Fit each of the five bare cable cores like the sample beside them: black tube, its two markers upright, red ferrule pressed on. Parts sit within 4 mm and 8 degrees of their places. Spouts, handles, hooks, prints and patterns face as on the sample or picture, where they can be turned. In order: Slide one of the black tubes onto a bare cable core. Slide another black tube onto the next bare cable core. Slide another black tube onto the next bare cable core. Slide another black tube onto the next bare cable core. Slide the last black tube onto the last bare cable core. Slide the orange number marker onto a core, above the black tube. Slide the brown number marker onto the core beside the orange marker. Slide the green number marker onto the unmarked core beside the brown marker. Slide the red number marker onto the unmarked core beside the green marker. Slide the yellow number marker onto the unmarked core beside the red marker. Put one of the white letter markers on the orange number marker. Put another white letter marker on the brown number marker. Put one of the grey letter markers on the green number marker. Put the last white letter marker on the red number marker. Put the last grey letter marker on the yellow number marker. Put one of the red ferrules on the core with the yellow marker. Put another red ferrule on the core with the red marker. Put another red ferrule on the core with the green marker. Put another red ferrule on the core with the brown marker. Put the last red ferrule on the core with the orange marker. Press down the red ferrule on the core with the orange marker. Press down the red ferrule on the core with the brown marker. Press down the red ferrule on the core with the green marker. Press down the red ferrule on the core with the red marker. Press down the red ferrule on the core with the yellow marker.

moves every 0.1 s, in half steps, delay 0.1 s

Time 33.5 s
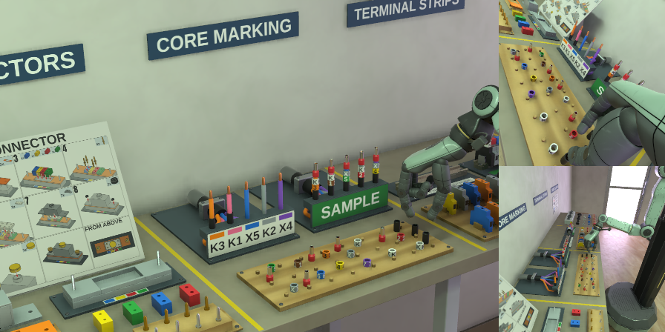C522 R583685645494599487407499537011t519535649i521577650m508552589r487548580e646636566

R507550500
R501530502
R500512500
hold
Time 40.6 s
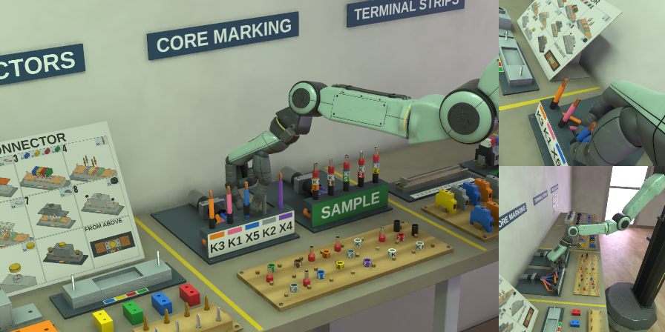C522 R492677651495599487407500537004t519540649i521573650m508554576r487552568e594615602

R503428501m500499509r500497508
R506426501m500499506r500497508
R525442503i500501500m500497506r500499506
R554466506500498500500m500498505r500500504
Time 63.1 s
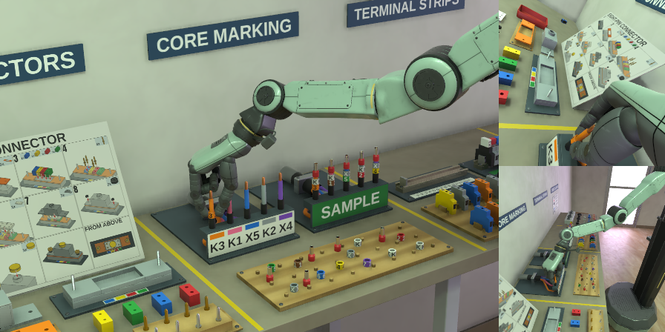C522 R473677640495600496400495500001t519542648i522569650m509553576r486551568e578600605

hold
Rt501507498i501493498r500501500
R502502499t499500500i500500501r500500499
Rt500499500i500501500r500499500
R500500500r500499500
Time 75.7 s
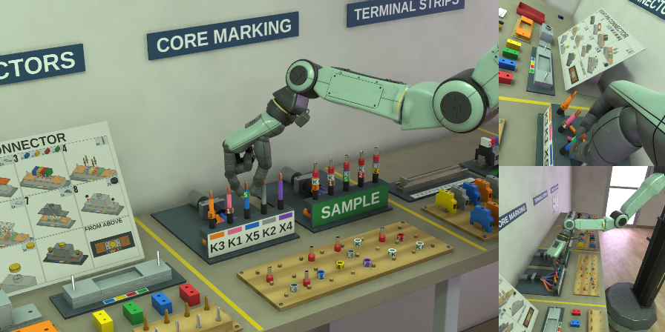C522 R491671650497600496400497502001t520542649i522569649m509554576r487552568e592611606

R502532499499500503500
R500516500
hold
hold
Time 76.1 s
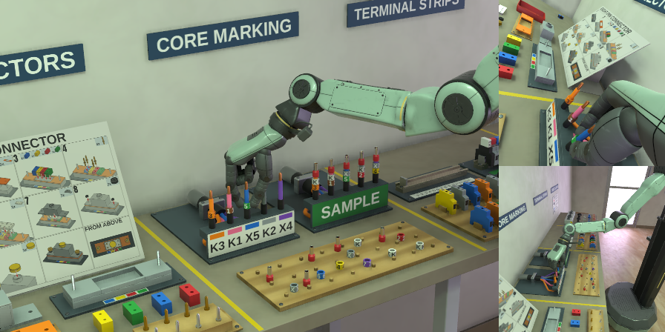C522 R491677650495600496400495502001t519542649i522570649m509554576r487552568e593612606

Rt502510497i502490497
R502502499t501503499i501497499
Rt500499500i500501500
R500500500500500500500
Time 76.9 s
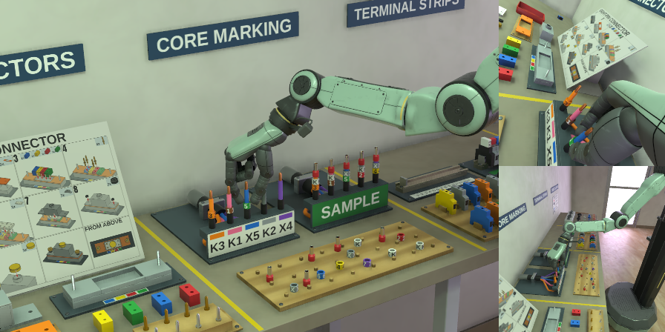C522 R492673650494600496400495502004t519540649i522572650m509554576r487552568e593612605

R513432499m500499504r500499506
R528440499500502500500m499498509r500499506
R557462500499510498500m499499505r500499507
R584484499499516498500r500499505
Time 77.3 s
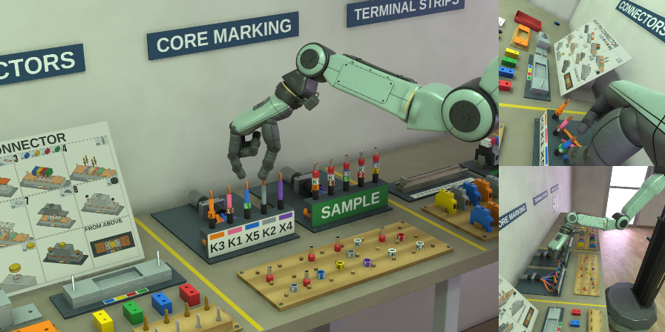C522 R496659650494600497400494504011t519534649i521578650m508552582r487551574e596614604

R602502497498520497500m500500503r500498505
R609512497498522497500
R610520499498524497500
R608526498498524497500m500500503
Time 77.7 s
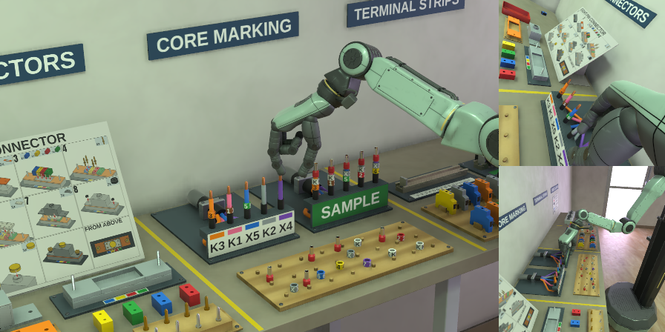C522 R518660650494600497402495520012t519534649i521578650m508552586r487548579e611625596

R608532498498524497500
R608536498500524496500m500500503
R605538498500524496500m500501502
R603544499498524497500
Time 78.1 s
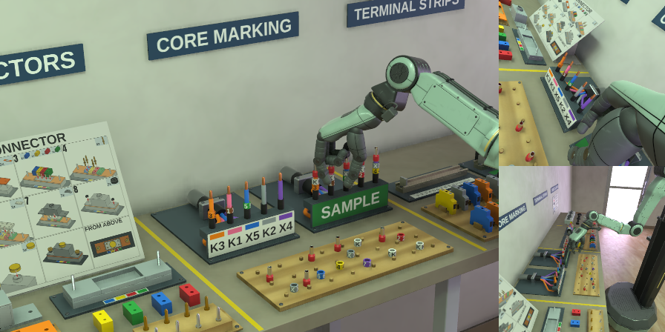C522 R542666649495600497407497537012t519534649i521578650m508552589r487548579e628633585

R600550498498524497500
R596556498500524496500
R589566498501522497500
R576576497501520497500
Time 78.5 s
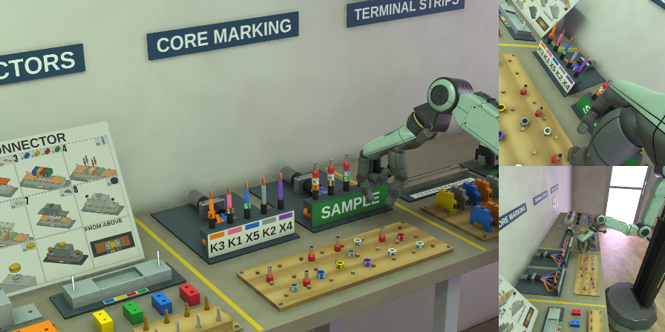C522 R563677649496600497416498554012t519534649i521578650m508553590r487548579e641636571

R548576498501512497500
R522570501501504497500
R507554500499502498500
R503534501
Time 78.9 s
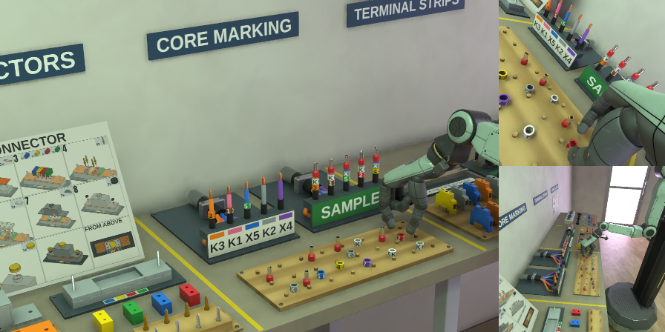C522 R573693649497600496420500560012t519534649i521578650m508553590r487548579e647636564

R500514500
hold
R500500500
hold
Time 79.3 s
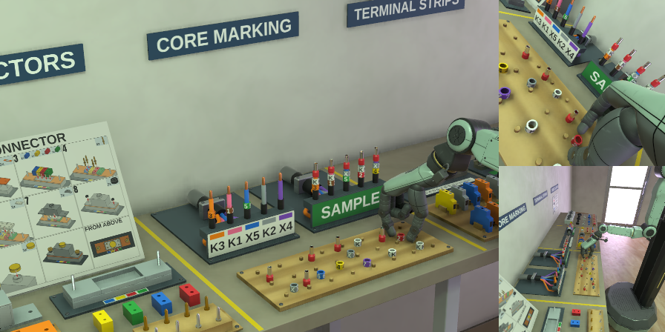C522 R573696649497600496420500560012t519534649i521578650m508553590r487548579e647636564

Rt500501500
Rt500505500i500497500
R500502500t500508500i501493500
Rt500505500i501491501
Rt500505500i500496500
Rt500505500i500496500
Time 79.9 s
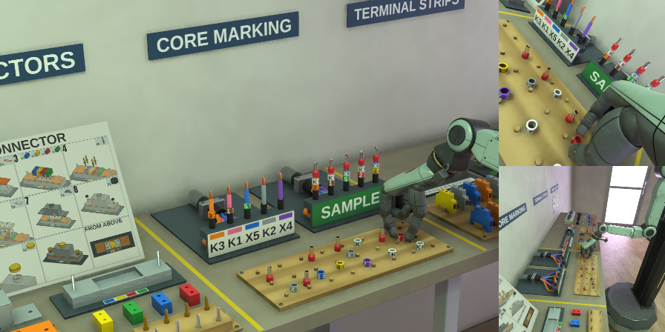C522 R573696649497600496420500560004t520539649i521572650m508553590r487548579e647636564

Rt500506498i500495498m500500499
R500494500t501511496i502490496m500499496r500500497
R500482500t501515494i502485494r500500496
R498458501500498500500t501514495m500500496
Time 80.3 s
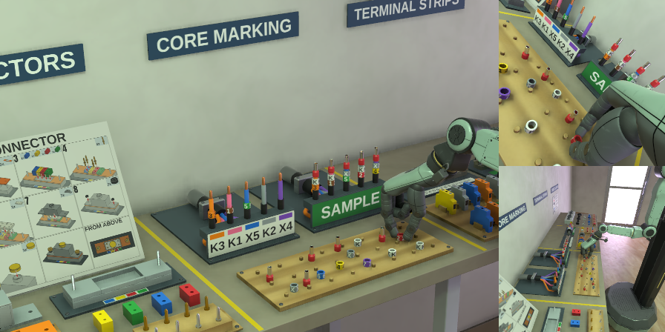C522 R573696649497600496420500560001t520541649i521570650m508553589r487548579e647636564

R493438500500496500500m500500496r500500497
R478420502500488500500i502486495m500500496r500500497
R462410503500480500500m500500496r500500497
R440414507500476500500m500500496r500501497
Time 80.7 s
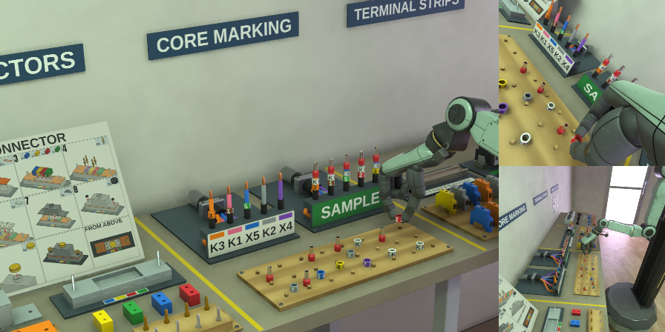C522 R571683649497600497418499557000t520542648i521570650m508552583r487548574e646636566

R423424509499476498500m500500496r500501497
R411436509499474498500
R405448510498474501500m500501497r500501497
R399458512498474501500
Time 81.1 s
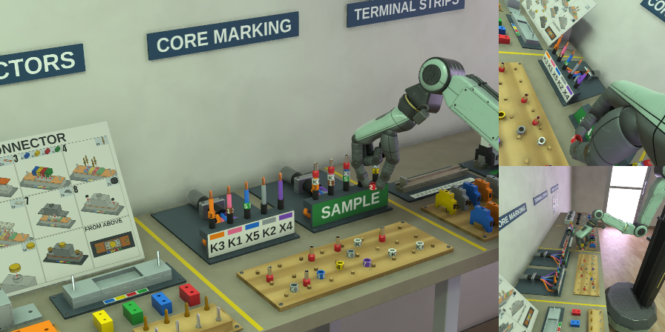C522 R555666651499600497409500540000t520542648i521570650m508552579r487549571e635635580

R393468511500474500500
R390476510501474502500m500501499r500502499
R392484512499476503500
R392492512499476503500
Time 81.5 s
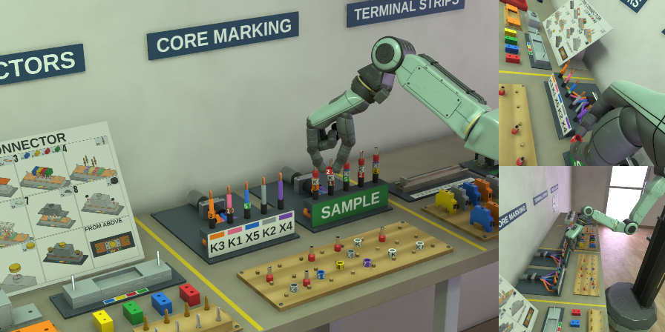C522 R532658653500600496402501521001t520542648i521570650m508554577r487551568e619628594

R393500511501476502500
R407506509501480502500
R423510509499488503500
R445512506499494503500
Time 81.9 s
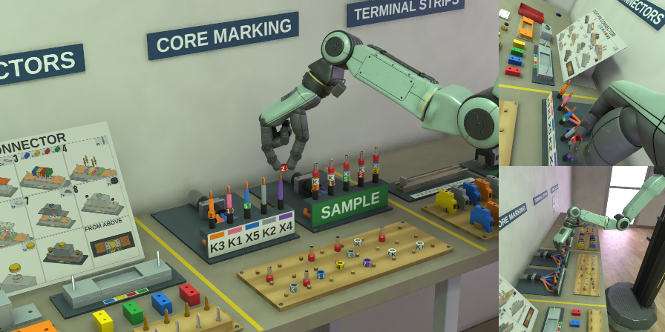C522 R509658655501600496400501504001t520542648i521570650m508554576r487552568e602617605

R467510504
R487506501
R498502501
hold
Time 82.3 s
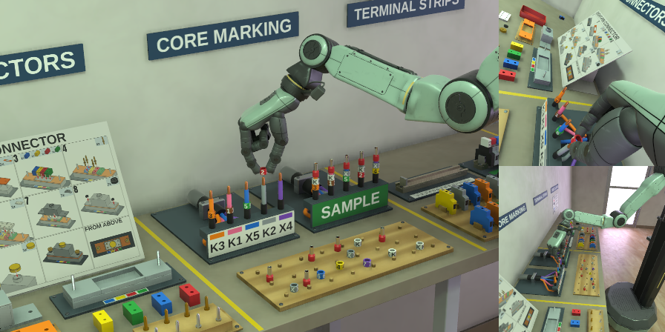C522 R500660656500600495400500501001t520542648i521570650m508554576r487552568e596612608

hold
hold
hold
R500508500500498500500
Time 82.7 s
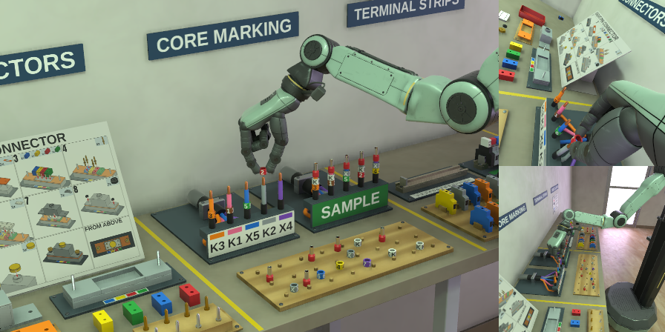C522 R500660656500600495400500501001t520542648i521570650m508554576r487552568e596612608

R500520500
R503538501501498502500
R503552501500500504500
R502558499502500506500
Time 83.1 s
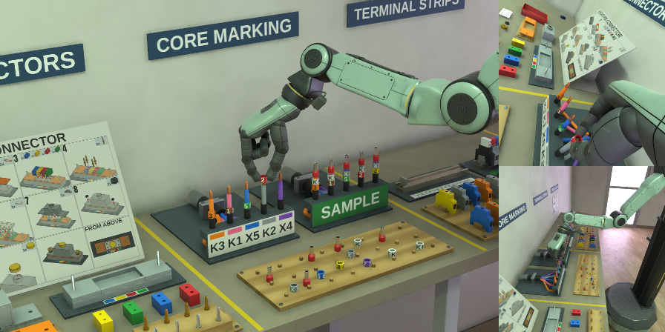C522 R500666656499600496400499499001t520542648i521570650m508554576r487552568e596613608

R503562498502500506500
R503550498500500504500
R502534499499500503500
R502518499
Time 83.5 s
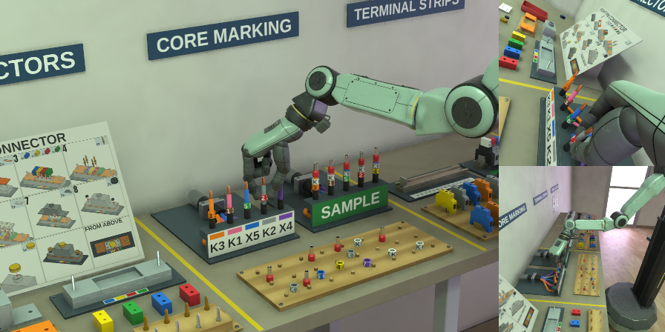C522 R500676656495600496400495499001t519542648i521570650m508554576r487552568e598614607

hold
hold
Rt501507498i501493498
R502502499t500499500i500499500
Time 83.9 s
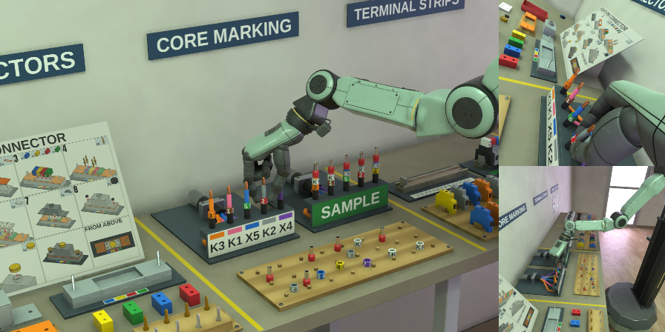C522 R500677656494600496400494500001t519542648i521570650m508554576r487552568e598614607

Ri500501500
R502500499t500499500
R500490500t500499500i500500499
R500476500i500500499
R500454500t500496500i499503500
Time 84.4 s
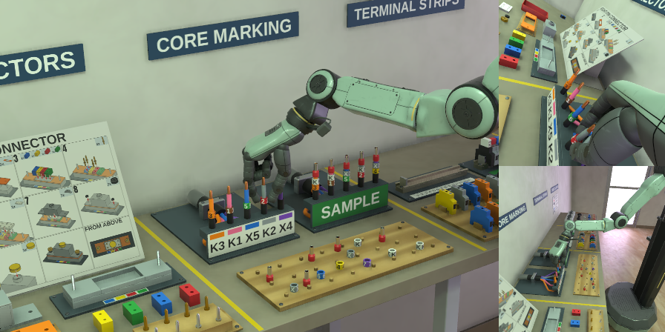C522 R501676656495600496400495499004t519540648i521572650m508554576r487552568e598614607

R502436499i499505500m500500502r500499502
R506436494t500496501i499505501m500498505r500498506
R514448484t500497501m500498509r500499506
R534474464499502498500m500499505r500499507
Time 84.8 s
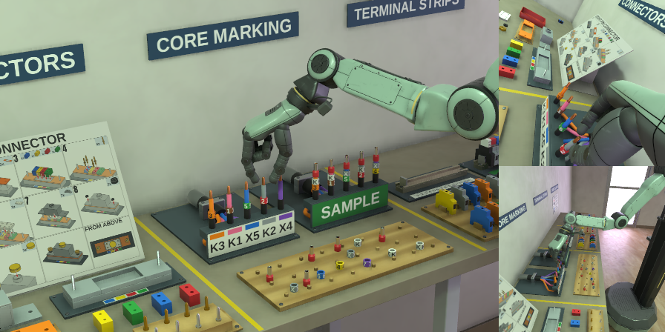C522 R501664656494600496400494500009t519537648i521576650m508554578r487551570e599615606

R553496445i500501500r500499506
R568514431498502497500m500500503r500498505
R573526425500504496500m500500503
R573538425500504496500
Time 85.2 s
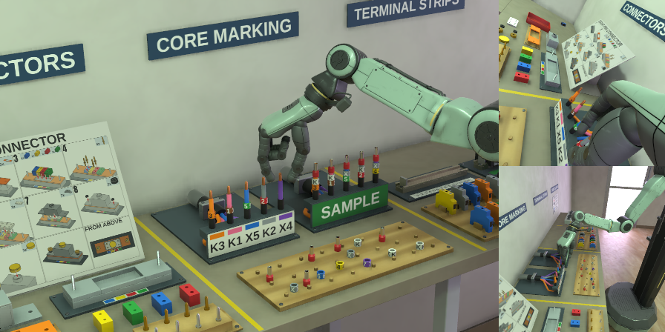C522 R512662645495600496400495501012t519535649i521578650m508552584r487549578e609624597

R571548429498504497500m500500503
R566556432498504497500
R564564436500502496500m499500503
R556574443500502496500
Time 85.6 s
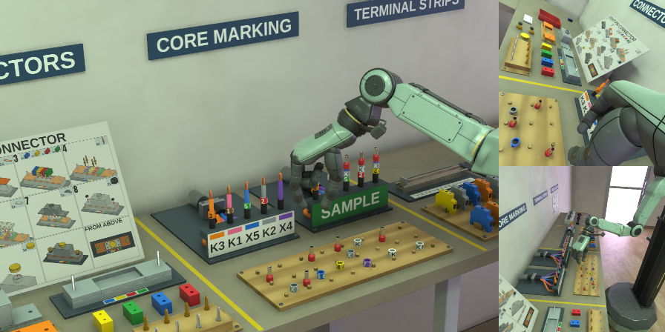C522 R527671629497600496400497505012t519535649i521579650m508552588r487548579e625633582

R545582455
R528580473499502498500
R511572488
R502552496
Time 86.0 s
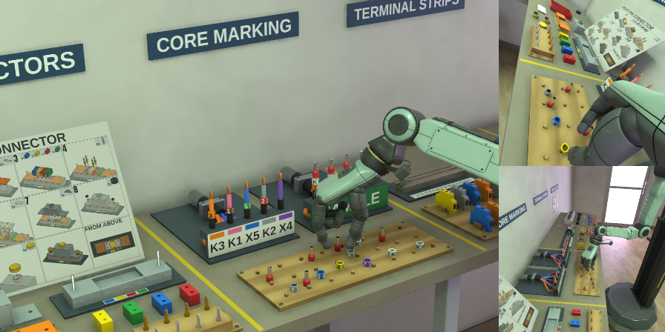C522 R537688619499600496400499506012t519534649i521579650m508552589r487548579e636636573

R500530500
R500512500
hold
hold
